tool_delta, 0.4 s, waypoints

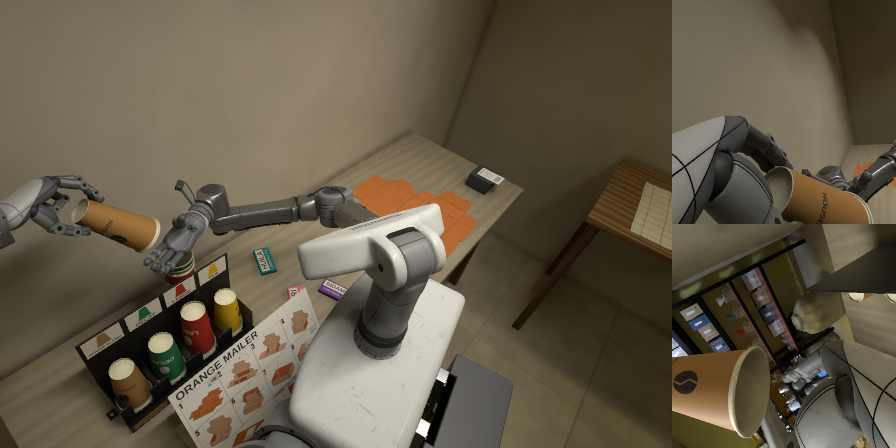R -293 687 622, 4 -64 -76, -42 68 -60, 104, tips 9 -10 133, 25 111 135, 7 112 136, -12 113 132. L -410 586 581, 49 77 41, 0 48 -88, 49, tips 13 -19 134, 26 -83 135, 7 -85 135, -11 -46 62. Base. Camera 1164, 9 69 72, 99 -12 0

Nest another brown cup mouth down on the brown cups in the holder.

R437481537500500500499t500500500i500501500m500500500r500500500 L505564511482481512485t499493499i500502499m500504499r499500500 B500500500
